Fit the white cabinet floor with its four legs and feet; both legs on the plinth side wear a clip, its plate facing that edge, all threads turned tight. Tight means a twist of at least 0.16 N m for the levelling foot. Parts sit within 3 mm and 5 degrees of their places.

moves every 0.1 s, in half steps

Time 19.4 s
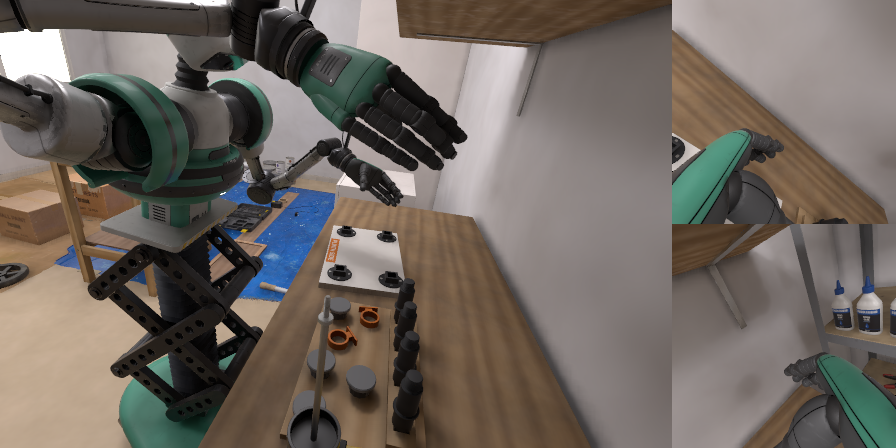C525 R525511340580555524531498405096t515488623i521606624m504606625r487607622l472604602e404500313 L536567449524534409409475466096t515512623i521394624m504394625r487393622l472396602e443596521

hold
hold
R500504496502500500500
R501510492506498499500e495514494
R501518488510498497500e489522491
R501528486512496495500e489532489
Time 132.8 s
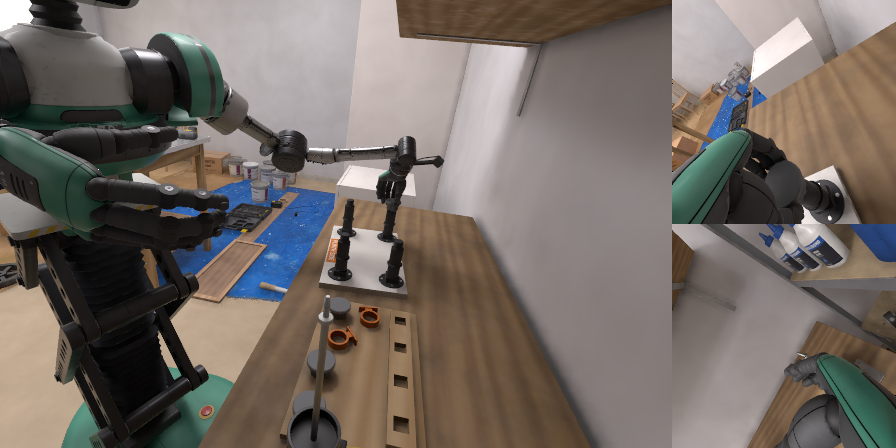C525 R467524325572502569563539433096t515488623i521606624m504606625r487607622l472604602e361578325 L555591492500600500504500400038t515481624i521426625m504429625r487429622l472425609e471552477

L500500500500502500500t500497500i500502500m500500499r500504500l500506500
L500500500500504500500t500488498i500506499m500500499
L500502500500508500500
L500502500500514500500t500493499m500502499
L500502502500528500500t500494499i500505499m500503499
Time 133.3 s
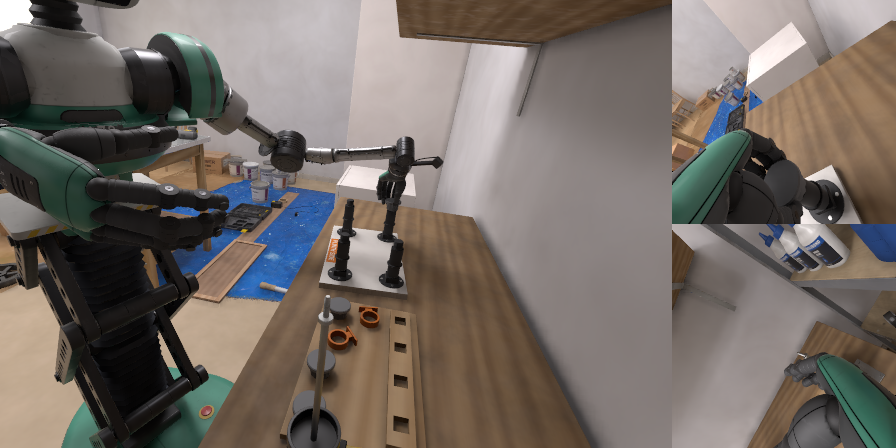C525 R467524325572502569563539433096t515488623i521606624m504606625r487607622l472604602e361578325 L555591492500600500498500400035t516477623i521427625m504429625r487433622l472431609e470552479

L500502502500546500500t500492499i500506499m500504499
L500502502500572500500t500491499
L500504500500592500500t500489498i500506499
L500504500500602500500t500488498i500507499m500504499
L500504500500604500500t500487498i500508499e433494555
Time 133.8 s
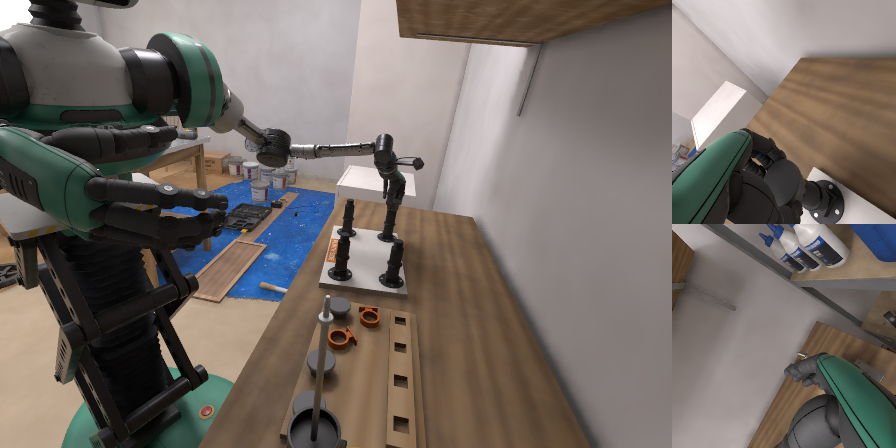C525 R466524325572502569563539433096t515488623i521606624m504606625r487607622l472604602e361578325 L555592492500600500436500424033t516477623i521428625m504429625r487433622l472431609e456553492

L502504502500604500500t500486497i500510498m501506499r500501500l500501500
L502504502498604500500
L502504502498600500500r500501500
L502504502498596500500
L500504500498592500500
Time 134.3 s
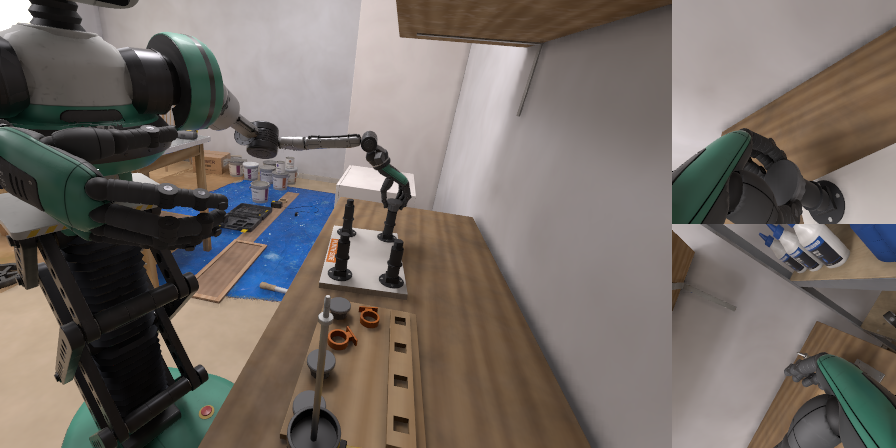C525 R466524325572502569563539433096t515488623i521606624m504606625r487607622l472604602e361578325 L555592492499600501400499506032t515476623i521428625m504430625r487434622l472432609e448549500

L500506500498590500500
L500506500500592500500
L500506500500592500500
L500506500498580502500
L500506502498562502500
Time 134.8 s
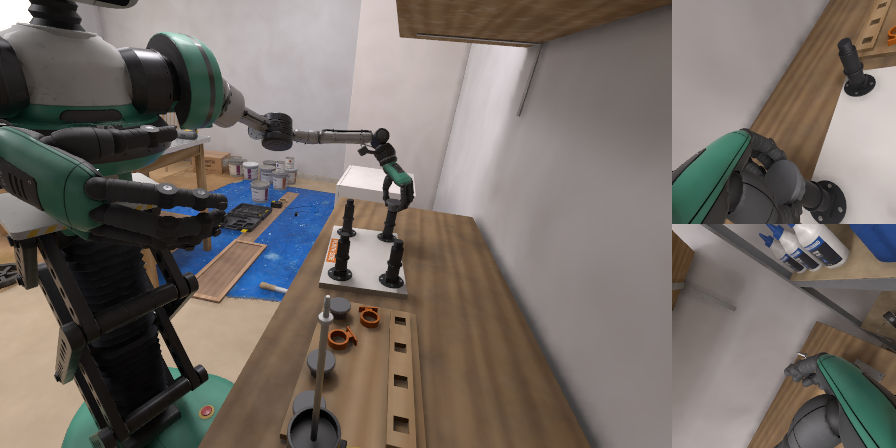C525 R466524325572502569563539433096t515488623i521606624m504606625r487607622l472604602e361578325 L555592492500600501435500576032t515476623i521428625m504430625r487434622l472432609e461541497

L498504502500536502500
hold
hold
hold
L500504502500498502500t501493499i499505500m500503500
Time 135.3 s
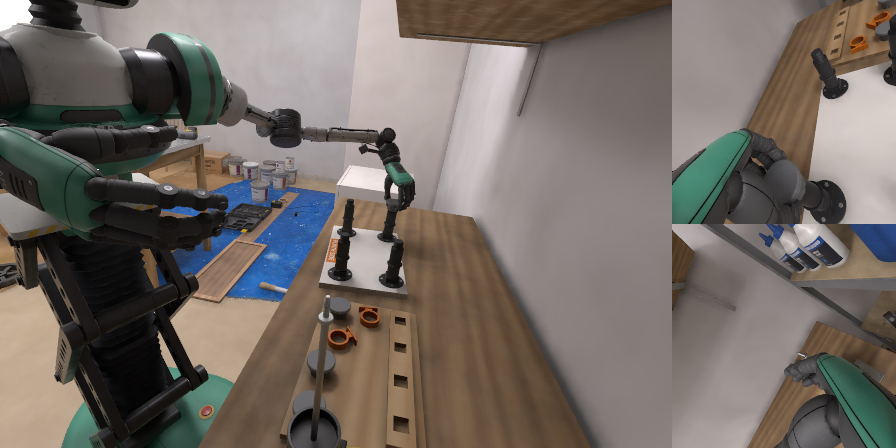C525 R466524325572502569563539433096t515488623i521606624m504606625r487607622l472604602e361578325 L555592492501600500448500585032t515476623i522428625m504430625r487434622l472432609e465539494

L500504500500496502500t501500500i500501500m500501500
L498504500500492502500t500501500i500499500m500499500r500499500l500499500
L498506500500488502500t500501500i500499500m500498500r500498500l500498500
L498504500500478502500t500501500i500498500m500497500r500497500l500497500
L500502500500464500500t500502500i500497500m500497500r500496500l500496500
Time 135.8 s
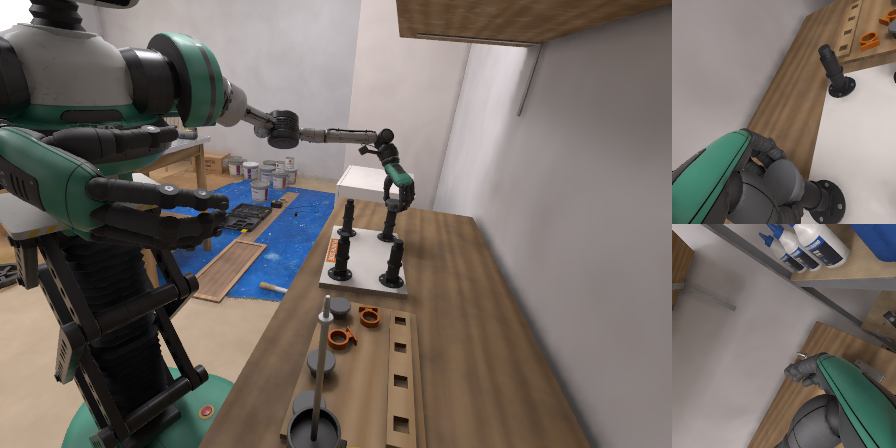C525 R467524325572502569563539433096t515488623i521606624m504606625r487607622l472604602e361578325 L555593492500600500440500580036t516478624i521426625m504427625r487432622l472430609e463540496

L498500498500438500500t500504500i500496500m500495500r500494500l500494500
L498496498500414500500t500504500i500498500r500494500l500494500
L498494500500406500500m500497500r500494500l500494500
L500496500498408500500t500502500i500499500r500495500l500494500
L500498498498410500500t500502501l500496500
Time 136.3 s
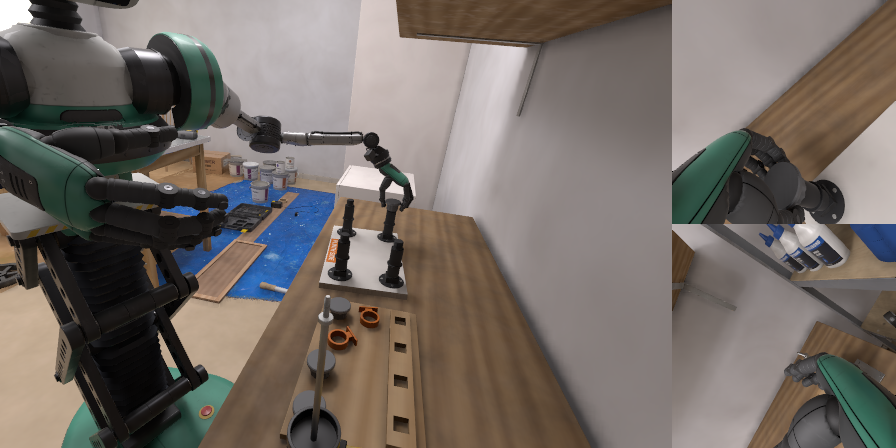C525 R466524325572502569563539433096t515488623i521606624m504606625r487607622l472604602e361578325 L555592492500600500402500520045t515482624i521423625m504422625r487423622l472421610e448546502

L500498498500408500500
L498498498500400500500
L498498498500394500500t500501500
L500498500500388500500
L502498500500386500500
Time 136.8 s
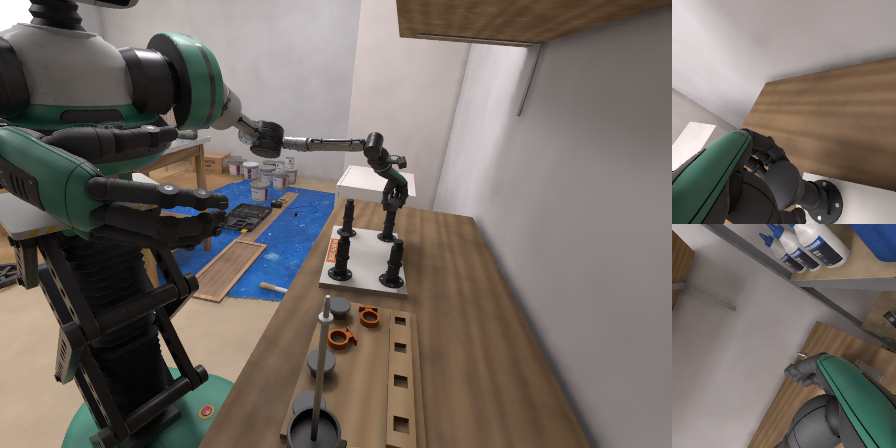C525 R466524325572502569563539433096t515488623i521606624m504606625r487607622l472604602e361578325 L554592492500600499424500435047t515485624i521422625m504422625r487422622l472419610e453549498

L500498502500386502500
L500498502500390502500
L500498502500408502500
L500498500500434504500
L498498498500464504500
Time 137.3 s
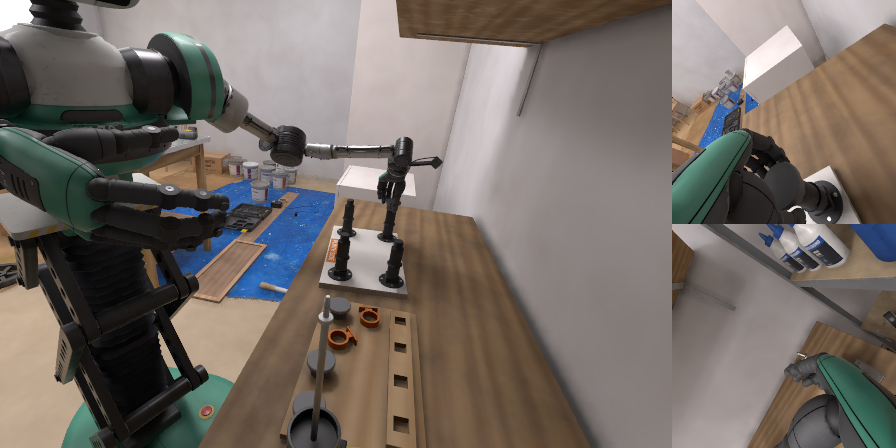C525 R467524325572503569563539433096t515488623i521606624m504606625r487607622l472604602e361578325 L555592492501600500501500400048t515485624i521422625m504422625r487422622l472419610e471549481

hold
L498500500500498500500
hold
hold
L500500500500502500500t500497500i500502500m500503500r500503500l500502500
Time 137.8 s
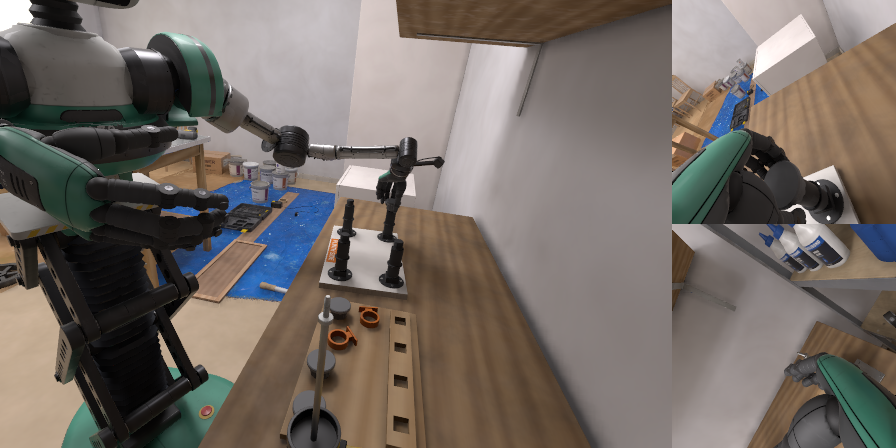C525 R467524325572502569563539433096t515488623i521606624m504606625r487607622l472604602e361578325 L555592492500600500507500400048t515485624i521422625m504422625r487422622l472419610e472549479

Lt500495500i500504500m500505500r500505500l500504500
L500498500500504500500t500495500m500505500r500505500
Lt500495500i500504500m500505500r500505500l500504500
Lt500496500i500504500m500505500r500505500l500504500
L500500500500502500500t499500500m500505500r500505500l500504500
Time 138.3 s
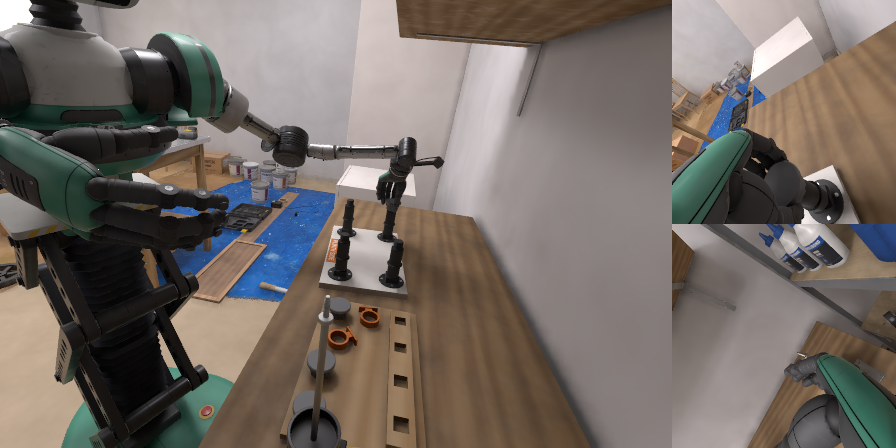C525 R467524325572502569563539433096t515488623i521606624m504606625r487607622l472604602e361578325 L555591492500600500504500400036t515480625i521428625m504429626r487430622l472425610e472549480

L500500500502504500500t500497499i499500500m500500499l500506500
L500500500500504500500t500489498i499503500m500501499
L500502500500506500500t501482496i499506499m500502499
L500502500500512500500i500508499m500505499
L498502500500528500500i500510498m500507498r500502500l500501500
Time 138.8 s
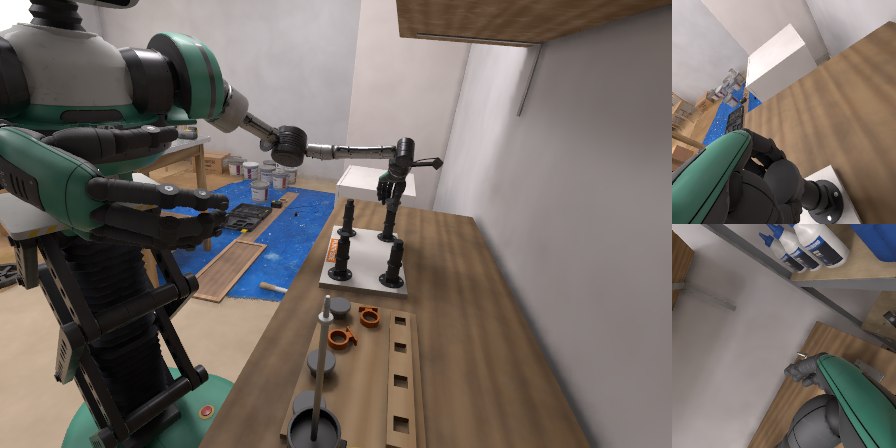C525 R467524325572502569563539433096t515488623i521606624m504606625r487607622l472604602e361578325 L555592492500600501496501400032t516475624i521427625m504428625r487432622l472430610e470549481

L500502502500548500500i500511498e464496547
L500504502500574500500r500501500
L500504500500594502500i500510498
L498504498500604502500
L500504498498608500500
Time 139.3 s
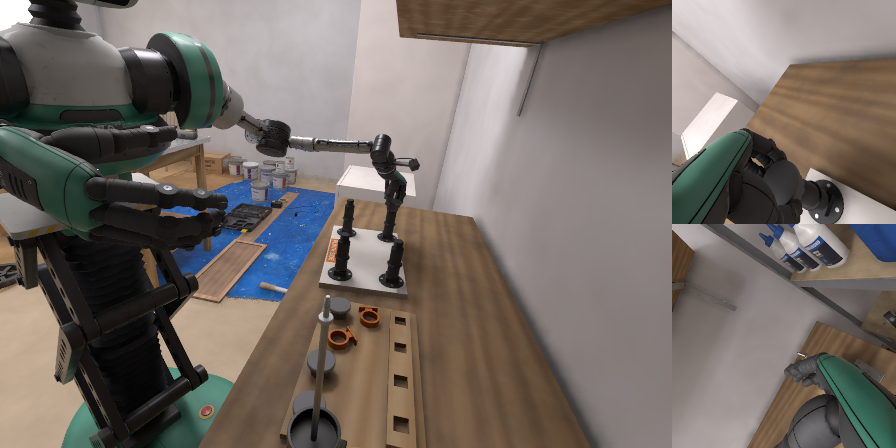C525 R466524325572502569563539433096t515488623i521606624m504606625r487607622l472604602e361578325 L555592492499600501428500431032t516476624i521428625m504429625r487434622l472431610e456547496

L500506500498608500500
L500506502498604500500
L500506502500600500500
L502506502500594500500
L502506502498590500500
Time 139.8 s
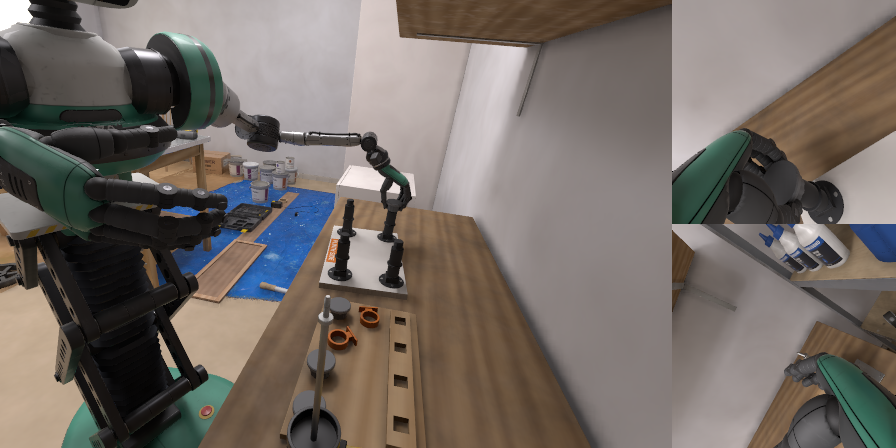C525 R466524325572502569563539433096t515488623i521606624m504606625r487607622l472604602e361578325 L555592492500600501401500515032t516476624i521429625m504430625r487434622l472431610e447545503

L500506502498588500500
L500508502498590502500
L500508502500590502500
L500508502500578500500
L500508502498562500500t499486497
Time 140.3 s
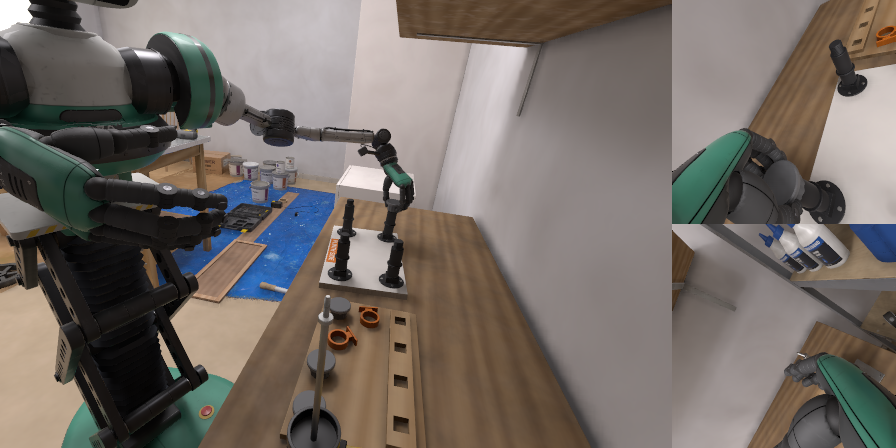C525 R466524325572502569563539433096t515488623i521606624m504606625r487607622l472604602e361578325 L555592492501600501439500579031t516476624i521429625m504430625r487434622l472431610e460539498

L498506502498536502500
hold
L498506502500502502500
hold
hold
L502500500500500500500
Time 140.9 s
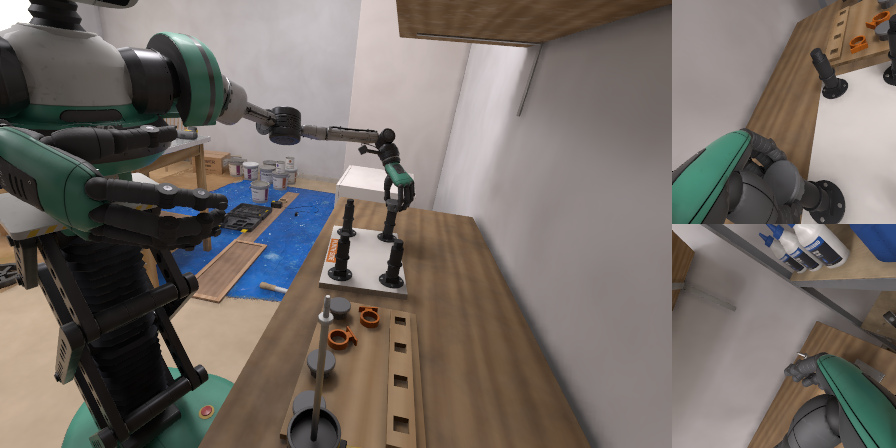C525 R466524325572502569563539433096t515488623i521606624m504606625r487607622l472604602e361578325 L555592492500600500448500585032t515476624i521429625m504430625r487434622l472431610e465537495

hold
hold
hold
hold
L498504500500498502500t500491498i500506499m500503499
L498506500500496502500t500498500i500501500m500501500
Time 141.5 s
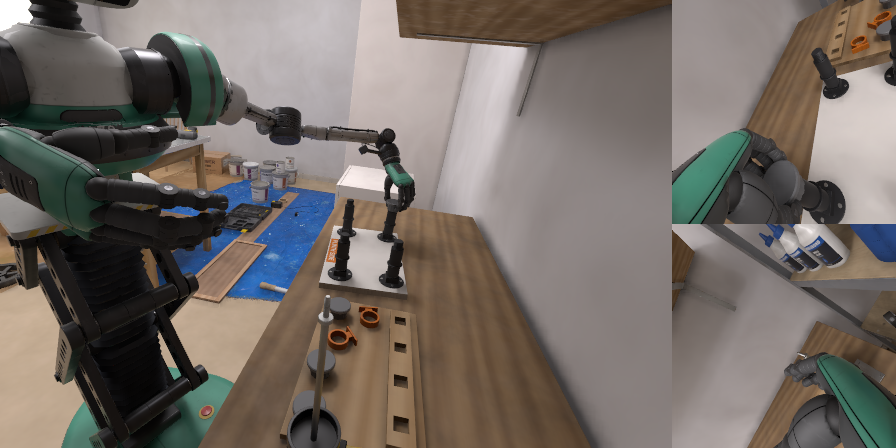C525 R466524325572502569563539433096t515488623i521606624m504606625r487607622l472604602e361578325 L555592492500600500447500585032t515476624i521429625m504430625r487434622l472431610e465537495

L498506500500494500500t500501500i500499500m500499500r500499500l500499500
L498506500500490500500t500501500i500498500m500499500r500498500l500498500
L500506500500478502500t500502500i500498500m500498500r500497500l500497500
L500502498500464500500t500502500i500497500m500497500r500497500l500497500
L500498498502444500500t500505500i500496500m500494500r500493500l500493500
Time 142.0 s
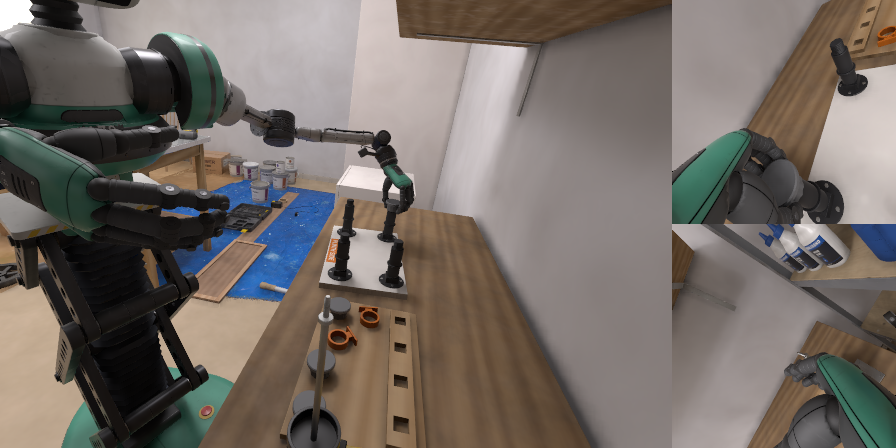C525 R467524325572503569563539433096t515488623i521606624m504606625r487607622l472604602e361578325 L555594492500600500430499571039t515479624i521425625m504426625r487430622l472428610e460540498

L498494500500426500500t500505500r500490500l500490500
L500494500500420498500i500498500l500493500
L500496500500422498500r500496500
L500496498498424500500t500501500i500499500
L500496498498424500500
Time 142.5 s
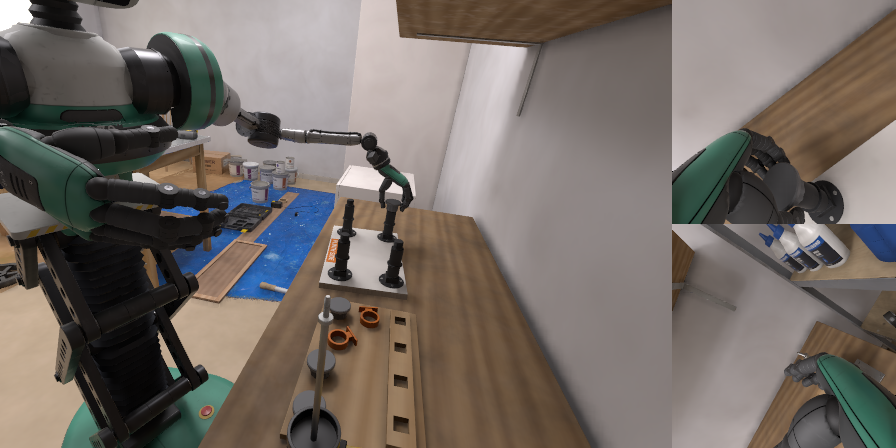C525 R467524325572502569563539433096t515488623i521606624m504606625r487607622l472604602e361578325 L555592492500600500400500509047t515484624i521422625m504422625r487421622l472420610e448543504

L500496500500422500500
L500496500500418500500
L500496500500410500500e529496488
L502498500500404500500
L502498500500402500500
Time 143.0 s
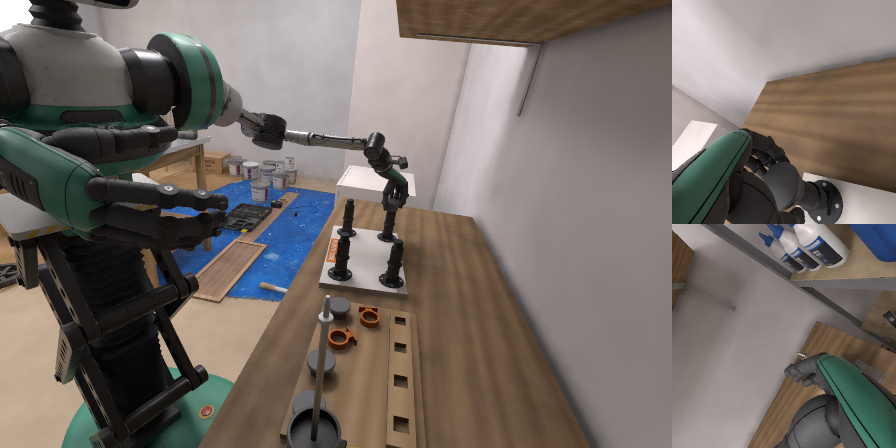C525 R466524325572502569563539433096t515488623i521606624m504606625r487607622l472604602e361578325 L555592492500600500424500435047t515484624i521422625m504422625r487421622l472419610e452543502

L502498500500402500500
L500498502500402502500
L500498504500404502500
L500498502500418500500
L500500500500436502500
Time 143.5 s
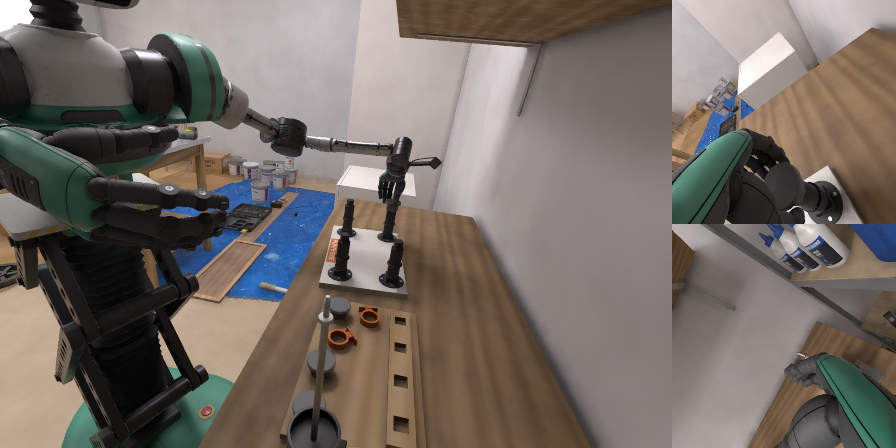C525 R467524325572503569563539433096t515488623i521606624m504606625r487607622l472604602e362578325 L555592492501600500496500400047t515484624i521422625m504422625r487421622l472419610e469544488

L498500498500462502500
hold
L498500500
hold
hold
hold
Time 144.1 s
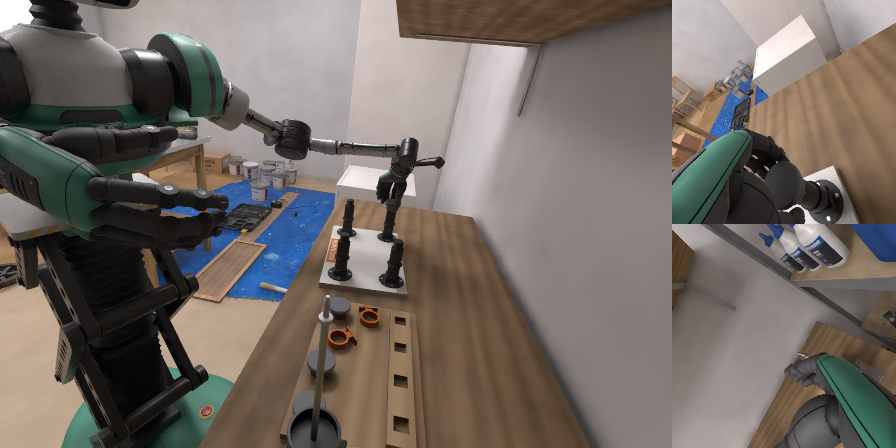C525 R467524325572502569563539433096t515488623i521606624m504606625r487607622l472604602e361578325 L555592492500600500507500400047t515484624i521422625m504422625r487421622l472419610e473544482

L500500500500502500500t500496501i500505501m500504501r500505500l500503500
hold
L500498500500502500500t500496500i500505500m500505500r500505500l500503500
L500498500500504500500t500495500i500506500m500506500r500505500l500503500
Li500504500m500506500r500505500l500503500
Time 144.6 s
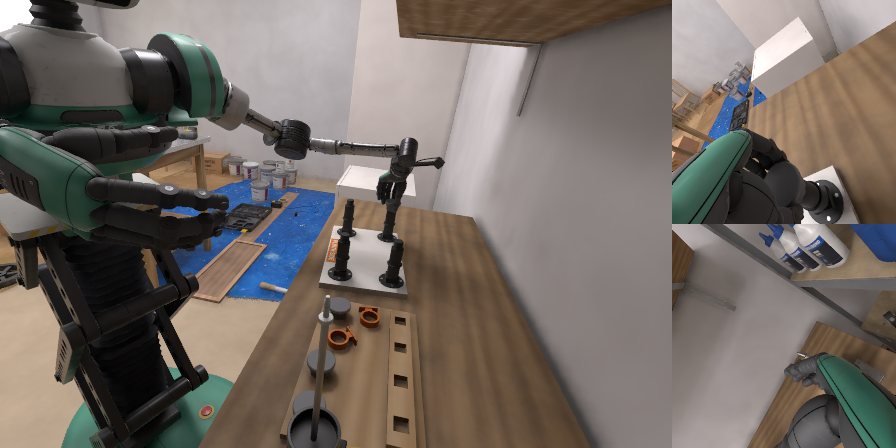C525 R467524325572503569563539433096t515488623i521606624m504606625r487607622l472604602e361578325 L555592492500600500504500400036t515480625i522428626m504429626r487428622l472424610e472544483

L500500500500504500500t500501500i500501500m500506500r500505500l500504500
Lt500496499i499503499m500501499r500506500l500506500
L500500500500504500500t501488498i499507499m500502499l500508500
L500502500500506500500t501482496i499508498m501503498
L500502500500512500500t501484497i500509498
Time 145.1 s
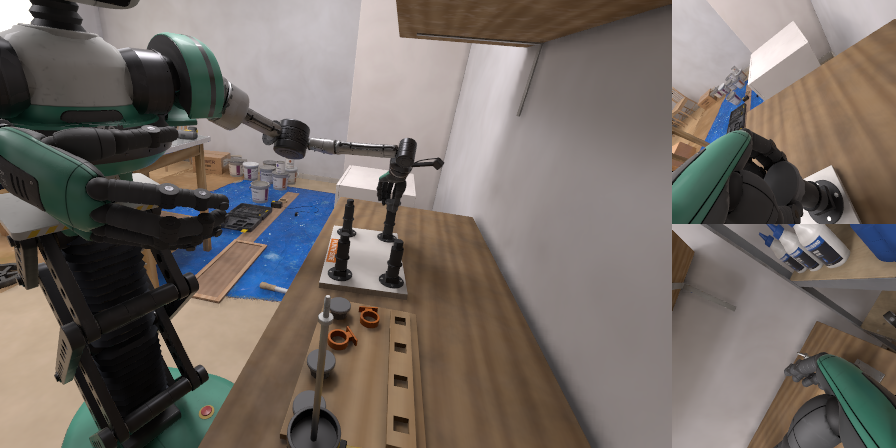C525 R467524325572502569563539433096t515488623i521606624m504606625r487607622l472604602e362578325 L555592492500600501500501400033t516477624i521429625m504430625r487435622l472433610e472544484

L500502500498528500500i500510498m500505498r500501500
L500502500498548500500i500511498m500506499
L498504496498572500500t500486497e444512548
L498504498500594500500t500485497e426526548
L498504502500604500500
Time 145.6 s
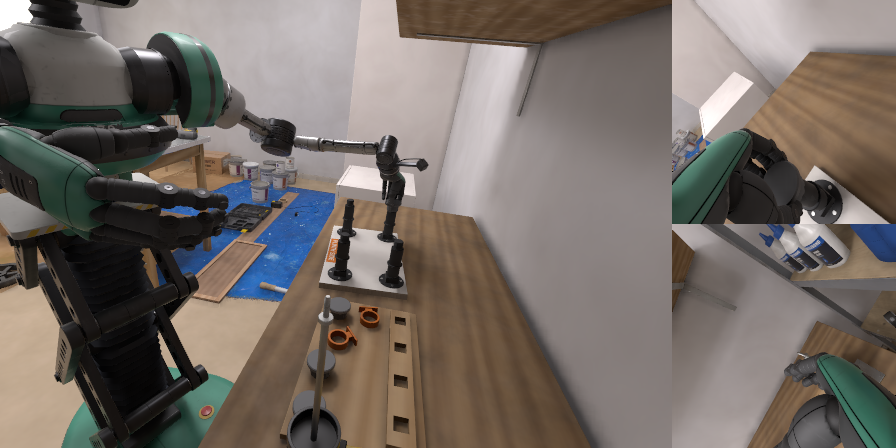C525 R466524325572502569563539433096t515488623i521606624m504606625r487607622l472604602e361578325 L555592492499600500442500418032t515477624i521429625m504430625r487436622l472433610e460546494

L500506502500608500500
L500506500498608500500i499511498
L500506502498606500500
L500506502498600500500
L500506502500592500500
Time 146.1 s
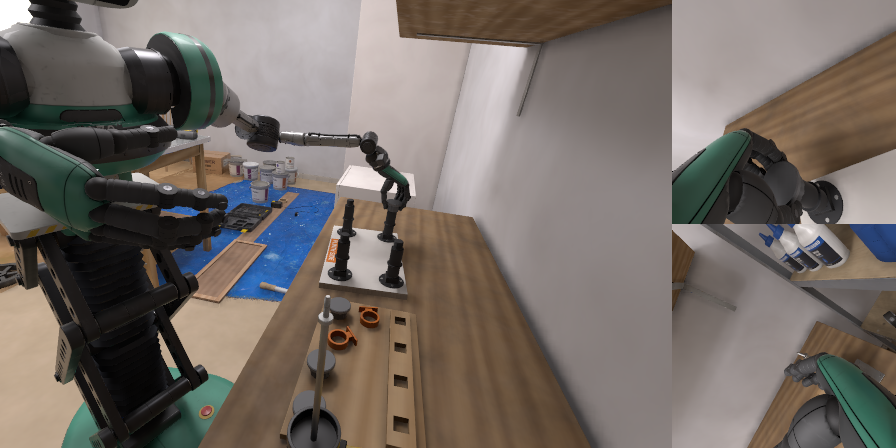C525 R466524325572502569563539433096t515488623i521606624m504606625r487607622l472604602e361578325 L555592492500600501400500499032t515477624i521429625m504430625r487436622l472433610e447546503

L500506502500588500500
L500508502498586500500
L500508502498588502500
L500508502498590502500
L500508502498580500500
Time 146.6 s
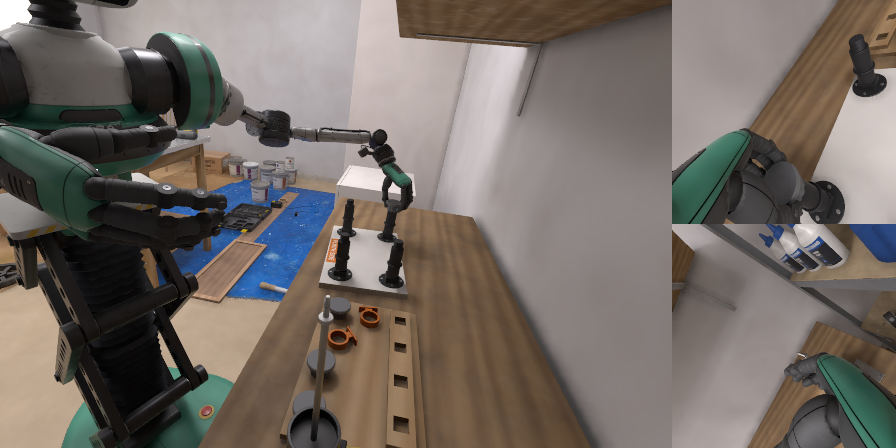C525 R466524325572502569563539433096t515488623i521606624m504606625r487607622l472604602e361578325 L555592492500600500429500571032t515477624i521430625m504430625r487436622l472433610e457541500

L498508502500564500500
L498506502500538502500
hold
L498506502500502502500
hold
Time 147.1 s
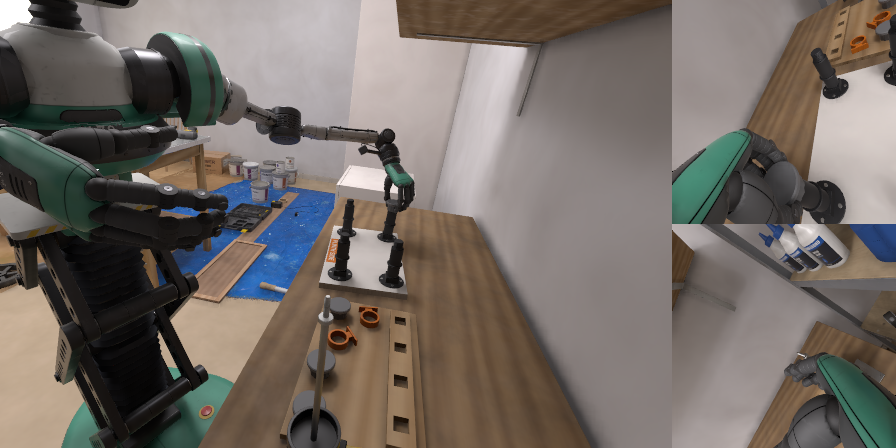C525 R466524325572502569563539433096t515488623i521606624m504606625r487607622l472604602e361578325 L555593492501600500447500585032t515477624i521430625m504430625r487436622l472433610e465537495

hold
L500500500500500500500t499485497
hold
hold
hold
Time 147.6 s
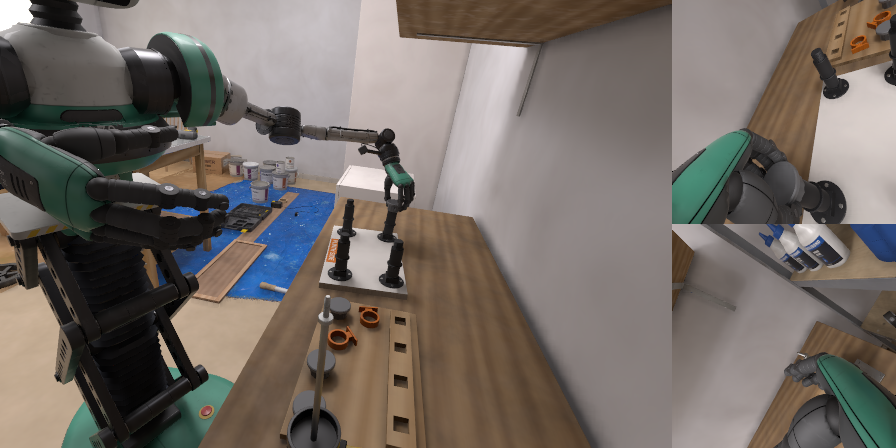C525 R467524325572502569563539433096t515488623i521606624m504606625r487607622l472604602e361578325 L555592492501600500447501585032t514477624i521430625m504430626r487436622l472433610e465537496

L498504502500498502500t500486497i500510498
L498506502500496502500t500494499i500504499m500502499
L498506500500494502500t500501500i500499500m500499500
L498506500502490502500r500499500l500499500
L500506500502478502500t500501500i500498500m500498500r500498500l500498500
